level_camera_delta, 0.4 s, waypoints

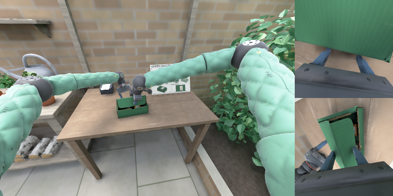R -97 448 625, -26 87 43, 22 48 -85, 55. L -171 532 744, 31 91 -27, -94 24 -24, 80. Base. Head -9 34. Camera 1384, 0 57 82, 100 0 0

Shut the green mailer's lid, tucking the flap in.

R503522493515500504507 L500500500500500500500 B500500500 E500500
